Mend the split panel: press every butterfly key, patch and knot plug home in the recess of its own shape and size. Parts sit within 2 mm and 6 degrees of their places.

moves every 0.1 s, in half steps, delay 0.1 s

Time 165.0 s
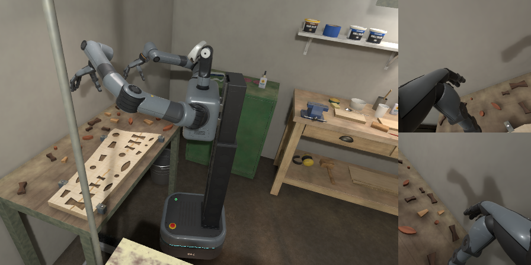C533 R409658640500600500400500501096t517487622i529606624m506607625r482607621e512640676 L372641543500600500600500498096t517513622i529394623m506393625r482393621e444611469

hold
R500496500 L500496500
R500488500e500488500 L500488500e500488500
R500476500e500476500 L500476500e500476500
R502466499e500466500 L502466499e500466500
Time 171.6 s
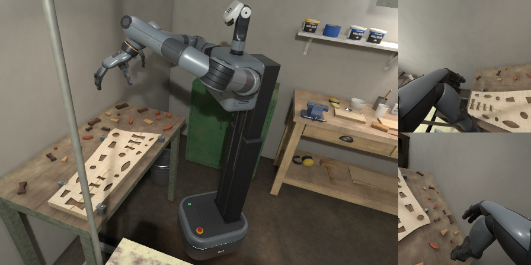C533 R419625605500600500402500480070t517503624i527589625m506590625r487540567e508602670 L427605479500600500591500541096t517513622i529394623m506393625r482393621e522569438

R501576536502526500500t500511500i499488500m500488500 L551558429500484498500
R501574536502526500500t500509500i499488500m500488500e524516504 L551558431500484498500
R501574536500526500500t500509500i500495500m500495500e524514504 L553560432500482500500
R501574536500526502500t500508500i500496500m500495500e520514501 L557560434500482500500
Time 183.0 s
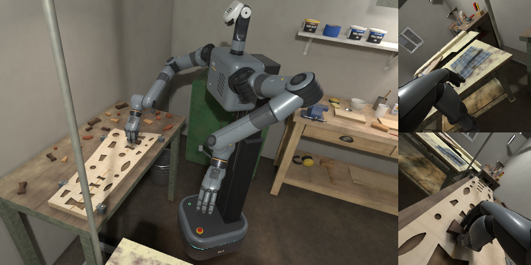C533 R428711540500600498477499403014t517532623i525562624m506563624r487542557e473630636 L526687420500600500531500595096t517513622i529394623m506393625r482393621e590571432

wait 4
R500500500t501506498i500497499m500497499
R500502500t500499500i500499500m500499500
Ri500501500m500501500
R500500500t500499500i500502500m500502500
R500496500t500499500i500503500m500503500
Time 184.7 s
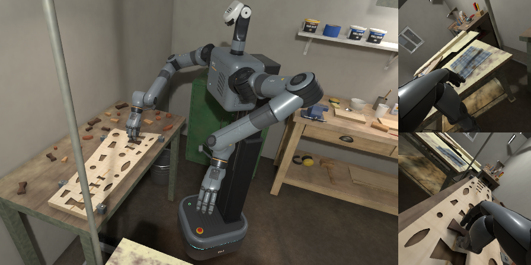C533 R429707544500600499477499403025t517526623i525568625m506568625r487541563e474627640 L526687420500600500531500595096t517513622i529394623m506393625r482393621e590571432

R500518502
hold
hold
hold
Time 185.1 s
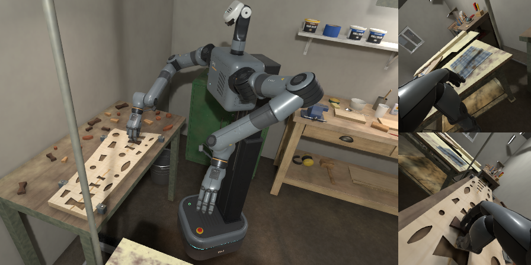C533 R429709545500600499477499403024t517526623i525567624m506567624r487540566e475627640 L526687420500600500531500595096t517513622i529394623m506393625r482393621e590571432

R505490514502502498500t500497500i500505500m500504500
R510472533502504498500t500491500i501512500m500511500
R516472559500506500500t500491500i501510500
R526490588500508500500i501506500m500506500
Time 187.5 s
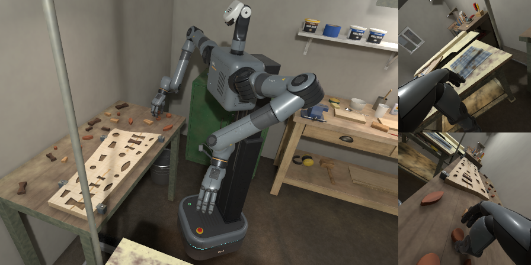C533 R451711622500600499448499414044t517517623i526577624m506577624r487540566e501587667 L526687420500600500531500595096t517513622i529394623m506393625r482393621e591572432

hold
hold
hold
hold
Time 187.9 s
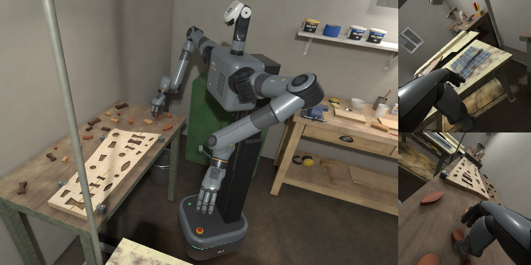C533 R451711622499600500448499414044t517517623i526577624m506577624r487540566e501587667 L526687420500600500531500595096t517513622i529394623m506393625r482393621e591572432

R500510500
R500520502t500503500i500498500m500498500
R500526502t500509500i499492500m500492500
R500524500t500511500i499489500m500488500
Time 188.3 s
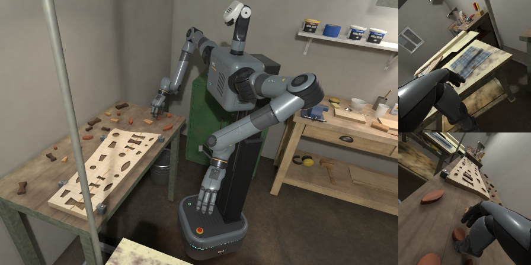C533 R451713623499600500448499414043t517517623i526577624m506577624r487540566e501589667 L526687420500600500531500595096t517513622i529394623m506393625r482393621e591572432

R500516500t500503500i500499500m500499500
R500508500t500506499i500498500m500498499r500501498
Rt501510497i500497499m500498498r500500497
Rt501510498m500495499
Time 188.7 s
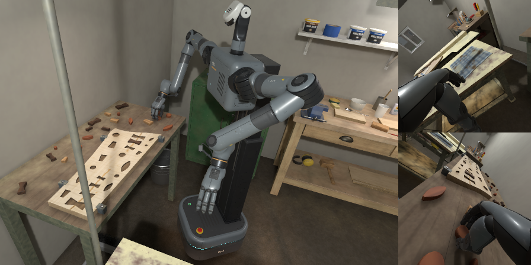C533 R451717623499600500448499414031t517524623i526571624m506571624r487540566e501593667 L526687420500600500531500595096t517513622i529394623m506393625r482393621e591572432

Ri500495499r500500497
Rr500500497
Rm500495499
Rt501508498i500495499r500500497
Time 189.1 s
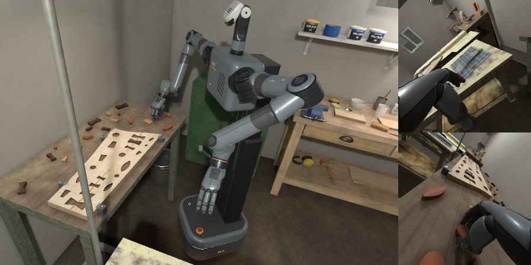C533 R451717623499600500448499414027t517526623i526570624m506570624r487540562e501593667 L526687420500600500531500595096t517513622i529394623m506393625r482393621e591572432

hold
hold
R500468498r500501498
R497440492
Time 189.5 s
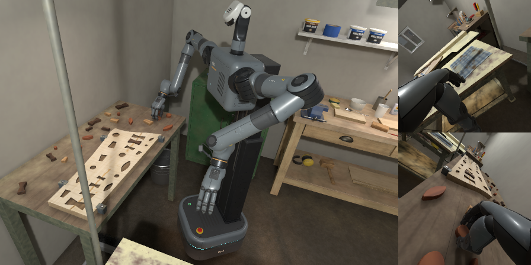C533 R451717623499600500448499414027t517526623i526570624m506569624r487540559e501593667 L526687420500600500531500595096t517513622i529394623m506393625r482393621e591572432

R490442471
R484458449r500501499
R484472441
R489488451e511522509
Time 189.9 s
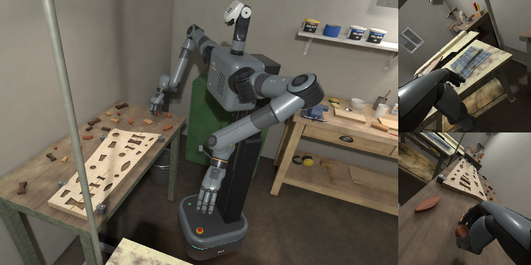C533 R449706617499600500448499414027t517526623i526570624m506569624r487541558e501585666 L526687420500600500531500595096t517513622i529394623m506393625r482393621e591572432

R490496465e521534512
R492498473e519538511
R488498471e513536509
R490500467
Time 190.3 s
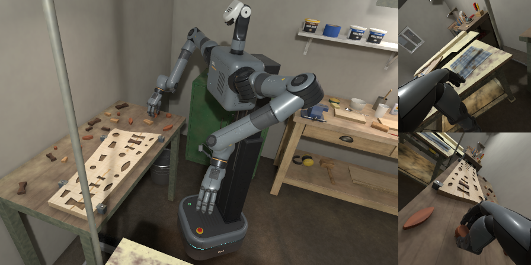C533 R447704608500600500448500414027t517526623i526570624m506569624r487542557e504591668 L526687420500600500531500595096t517513622i529394623m506393625r482393621e591572432

R488498467
R483500451
R476500422
R469498400
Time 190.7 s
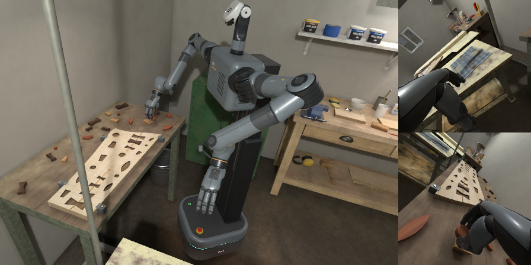C533 R444704599500600500448500414027t517526623i526570624m506569624r487542557e505600669 L526687420500600500531500595096t517513622i529394623m506393625r482393621e591572432

R468498393
R470500394
R470500394
R470498394
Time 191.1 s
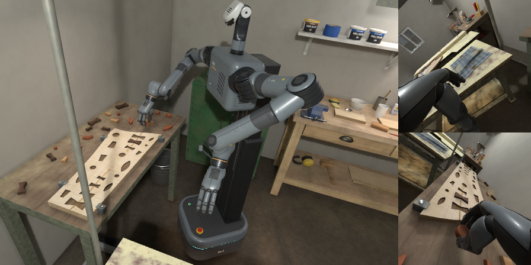C533 R437704577500600500448500414027t517526623i526570624m506569624r487542557e501623663 L526687420500600500531500595096t517513622i529394623m506393625r482393621e591572432

R469498396
R469498396
R469500396
R469500396
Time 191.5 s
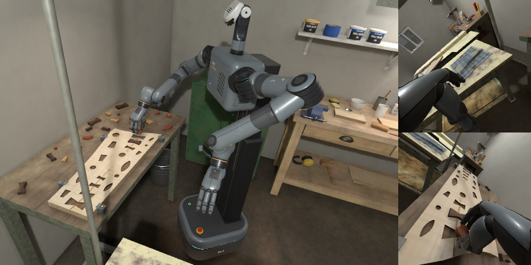C533 R431704554500600500448500414027t517526623i526570624m506569624r487542557e492639647 L526687420500600500531500595096t517513622i529394623m506393625r482393621e591572432

R471498396
R471498396
R469498396
R471500402t500508498r500501499
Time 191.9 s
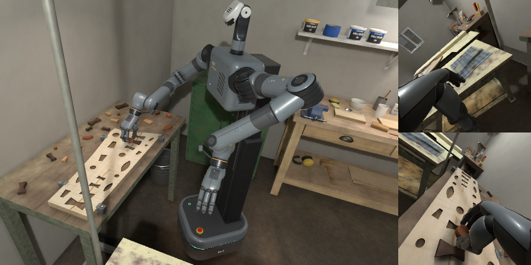C533 R424704530500600500448500414027t517526623i526570624m506569624r487542557e482647628 L526687420501600500531500595096t517513622i529394623m506393625r482393621e591572432

R476500414
R482508439
R492520473
R498522496
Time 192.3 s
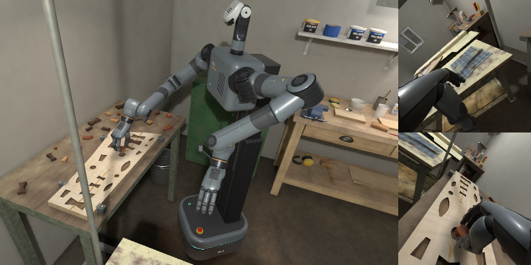C533 R418705511500600500448500414027t517526623i526570624m506569624r486543556e476648609 L526687419501600500531500595096t517513622i529394623m506393625r482393621e591572432

R500512502
hold
hold
hold
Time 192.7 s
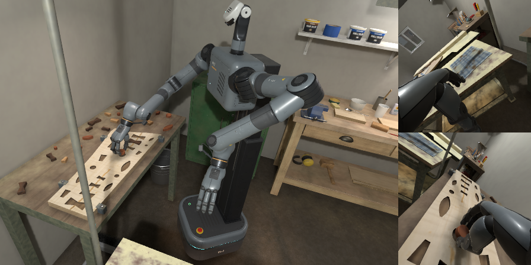C533 R418708511500600499448500415027t516526623i526570624m506569624r486543556e476649608 L526687420500600500531500595096t517513622i529394623m506393625r482393621e591572432

hold
hold
hold
hold
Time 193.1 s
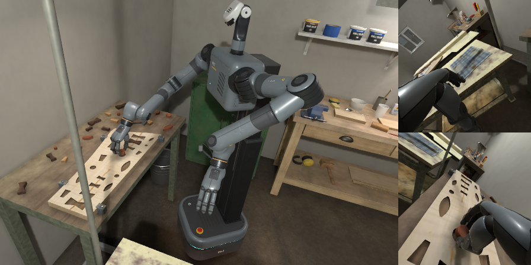C533 R418708511500600499448499415027t516526623i526570624m506569624r486543556e476649608 L526687420500600500531500595096t517513622i529394623m506393625r482393621e591572432

R502506502500500502500
R504510502500500504500
R502510502
R500506500
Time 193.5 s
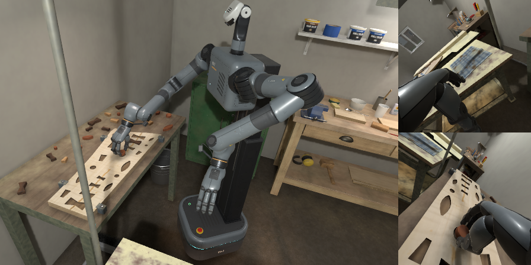C533 R419709511498600499448499415027t516526623i526570624m506569624r486543556e477650608 L526687420500600500531500595096t517513622i529394623m506393625r482393621e591572432

R500506500
R500506500
hold
R500502500
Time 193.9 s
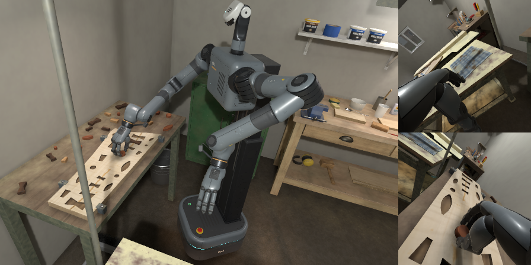C533 R418711511498600499448498415027t516526623i526570624m506569624r486543556e478650608 L526687420500600500531500595096t517513622i529394623m506393625r482393621e591572432

hold
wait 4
Rt500504500i500498500m500497499
R500502502t501500500i500499500m500499500
Rt500499500i500501500m500501500
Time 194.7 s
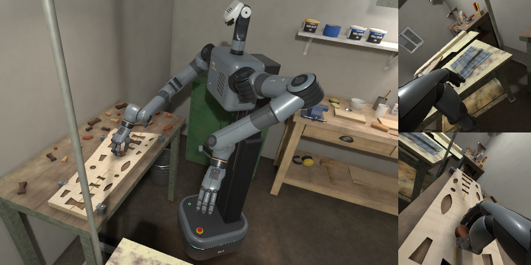C533 R418711511498600499448498415028t516526623i526570624m506569624r486543556e478650608 L526687420500600500531500595096t517513622i529394623m506393625r482393621e591572432

Rt500499500i500502500m500502500
R500498500t500498500i500503500m500503500
R500494500t500497500i500503500m500503500
R500486502r500500501
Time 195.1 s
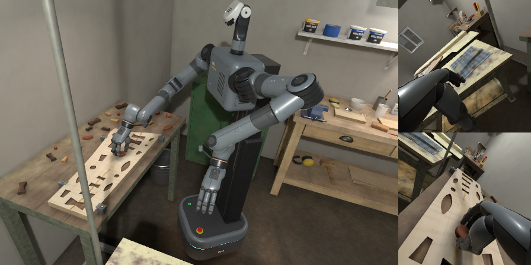C533 R418711511498600499448499415032t517524623i526572625m506572624r486543556e478650608 L526687420500600500531500595096t517513622i529394623m506393625r482393621e591572432

R504482504t500497500i500501500r500499505
R511484515500500498500m500501500
R516490525t500498500r500499505
R514498523500500498500r500499505
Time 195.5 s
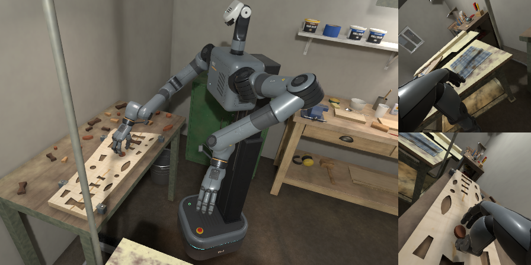C533 R420708513499600499448499415037t517521623i526574625m506574625r487542561e478650610 L526687419500600500531500595096t517513622i529394623m506393625r482393621e591572432

R509508515500500498500r500499505
R504514506r500499504
R502518502
R500512500
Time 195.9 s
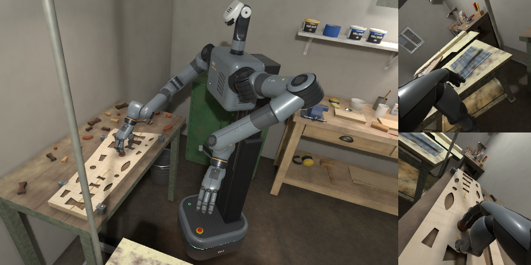C533 R422709516500600499448499415037t517520623i526573624m506574624r487541566e479651614 L526687420500600500531500595096t517513622i529394623m506393625r482393621e591572432

hold
Ri500502501
Rm500501501
R502506504t500496501i500505501m500505501
R505488514t500494500i501509500m500508500e495492518
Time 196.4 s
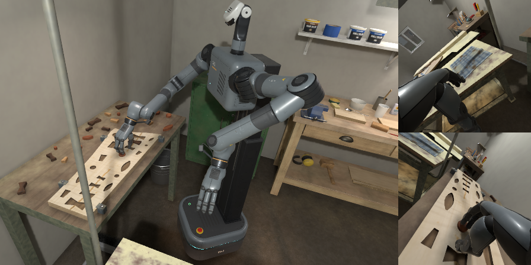C533 R421709516499600498448498415037t517520623i526573625m506574624r487541566e479651614 L526687420500600500531500595096t517513622i529394623m506393625r482393621e591572432

R512472529i501510500m500509500
R522474558i500504500m500504500
R534490587500500498500i500499500m500499500
R539498599m500498500
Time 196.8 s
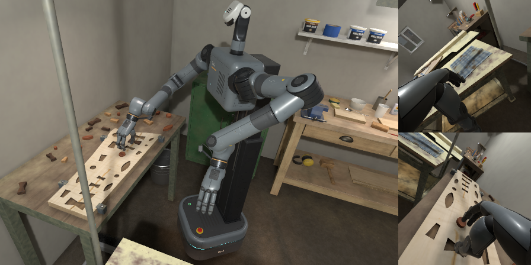C533 R424705523499600500448499415051t516514623i527582625m506582625r487541566e481649622 L525688419501600500531500595096t517513622i529394623m506393625r482393621e591572432

R539500601
R537500599
R537502599
R537502597
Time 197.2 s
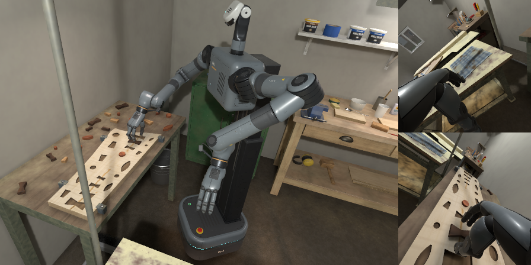C533 R433705545500600499448499415050t516514623i527580625m506580625r487541566e491644642 L526687420500600500531500595096t517513622i529394623m506393625r482393621e591572432

R539500597
R539500599
R537502599
R537502599
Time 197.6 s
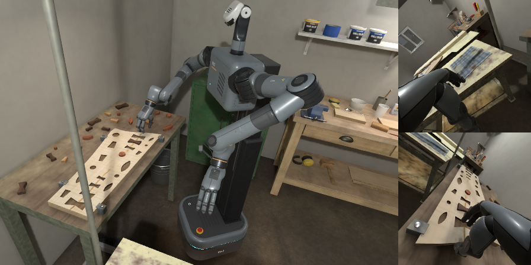C533 R441705567500600499448499415050t516514623i527580625m506580625r487541566e501631659 L526687420500600500531500595096t517513622i529394623m506393625r482393621e591572432

R539500599
R537500599
R537502599
R537502599
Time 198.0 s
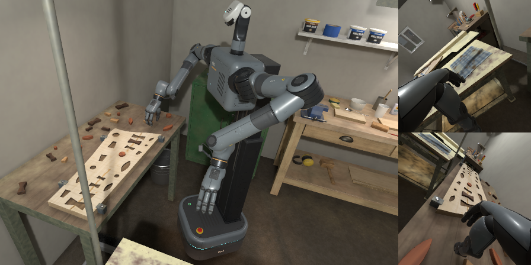C533 R449705589500600499448499414050t516514623i527580625m506580625r487541566e510611669 L526687420500600500531500595096t517513622i529394623m506393625r482393621e591572432

R537500599500502500500
R537500595
R536502587
R529500572
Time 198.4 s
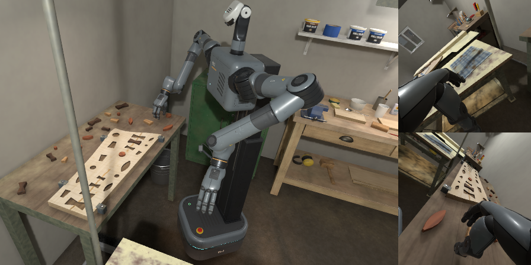C533 R458705610499600499448499415050t516514623i527580625m506580625r487541566e514591671 L526687420500600500531500595096t517513622i529394623m506393625r482393621e591572432

R518500553502500500500e512478499
R511500541e522498504
R511500539e543512511
R515500539500500500500e553526512
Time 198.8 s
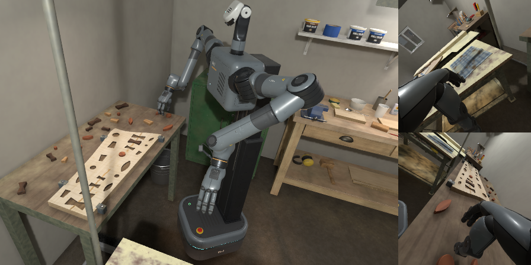C533 R462705622499600499448499414050t516514623i527580625m506580625r487541566e518586671 L526687420501600500531500595096t517513622i529394623m506393625r482393621e591572432

R523508546e553528510
R526520554e544520507
R521526544500500498500e524520504
R509530521e506524502
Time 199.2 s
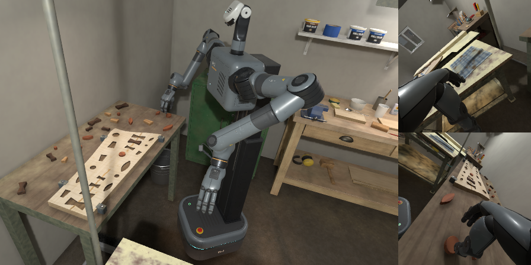C533 R467707632499600500448499415050t516514623i527580625m506580625r487541566e529591673 L526687420500600500531500595096t517513622i529394623m506393625r482393621e591572432

R500524504e498518502
Re494508500
R500502500
hold
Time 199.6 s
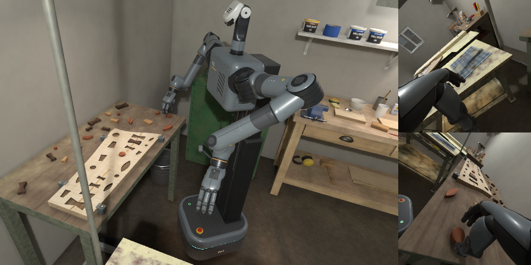C533 R467711635500600500448500415050t516514623i527580625m506580625r487541566e529594673 L525687420501600500531500595096t517513622i529394623m506393625r482393621e591572432

hold
hold
hold
hold
R500510500
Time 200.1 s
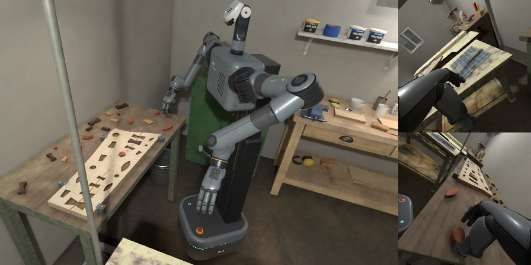C533 R467711635500600500448500415050t516514623i527580625m506580625r487541566e529594673 L526687420501600500531500595096t517513622i529394623m506393625r482393621e591572432

R498520500t500503501i500497500m500497500
R498524500t500508501i499492500m500491500
R500524500t500501500i500498500m500497500
R500516500t501505499i500497499m500498499r500500499
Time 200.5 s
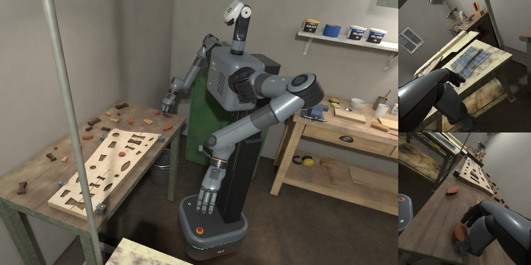C533 R467716635500600500448500415041t516518624i526575625m506575625r487541566e528598673 L526687420500600500531500595096t517513622i529394623m506393625r482393621e591572432

R500506500t500502500i500497500m500498500r500500501
Rt500504500i500495500m500495500
Rt500503500r500500501
Rt500499500i500501500m500495500
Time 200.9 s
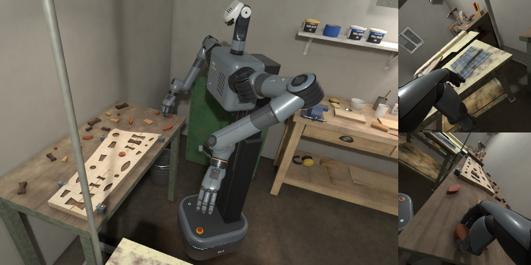C533 R467717635500600500448500415036t517520624i526572625m506572625r487541567e528600673 L526687420500600500531500595096t517513622i529394623m506393625r482393621e591572432

Rt500504499i500499499m500499499r500500499
Rt501509499i500497499m500498499r500500497
Rt501511498i500495499
Rt501507499i500497500r500500497
Rt500507499i500496500m500497499r500500497
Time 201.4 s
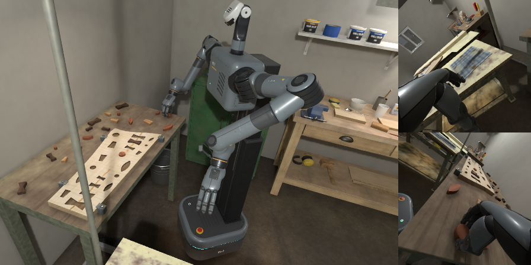C533 R467717635500600500448500415034t517522623i526572624m506572624r487541565e528600673 L526687420500600500531500595096t517513622i529394623m506393625r482393621e591572432

R500494500i500495500m500496499r500500497
R498468500r500500497
R494442494t501507499r500500497
R474440468t501508499i500495499
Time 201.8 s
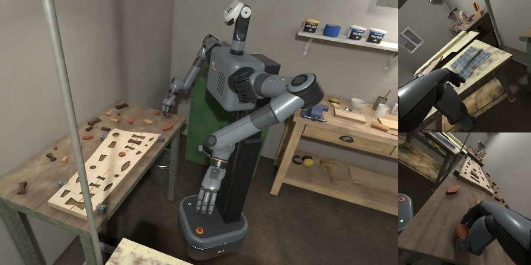C533 R467714635500600500448500415034t516522623i526572625m506572624r487541561e528597673 L526687420501600500531500595096t517513622i529394623m506393625r482393621e591572432

R452454442t502510498m500496499r500501497
R441474434
R444492438r500501498
R446500440t501510498i500494499r500501499
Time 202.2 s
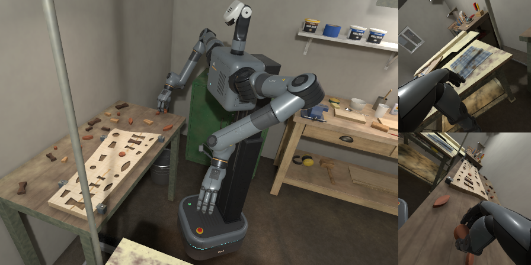C533 R459704625500600500448500414033t517522623i526572625m506571624r487541558e520590672 L526687419500600500531500595096t517513622i529394623m506393625r482393621e591572432

R452500446
R454498447e455524489
R454498447e459530489
R450498442e457530489
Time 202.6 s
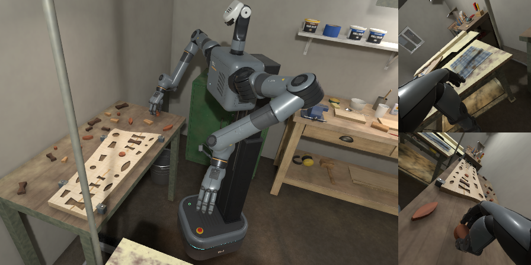C533 R448704613500600500448500415033t517522623i526572625m506571624r486542557e508593669 L526687420501600500531500595096t517513622i529394623m506393625r482393621e591572432

R446498440
R444500436e446534476
R435498425
R430500419
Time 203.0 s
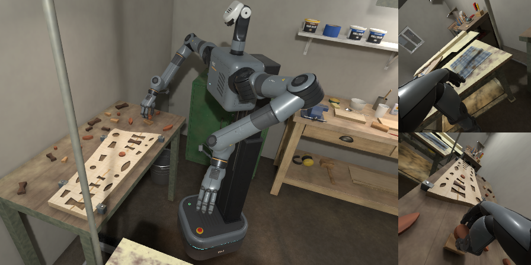C533 R436704600500600500448500415033t517522623i526572625m506571624r486542557e497600666 L525687420500600500531500595096t517513622i529394623m506393625r482393621e591572432

R426496415
R426496414
R426496416
R428498417
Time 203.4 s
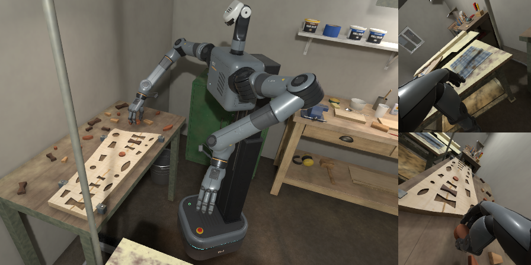C533 R421704582500600500448500415033t517522623i526572625m506571624r486542557e481606655 L526687420501600500531500595096t517513622i529394623m506393625r482393621e591572432

R428498417
R430498419
R437498427
R450502442500500502500
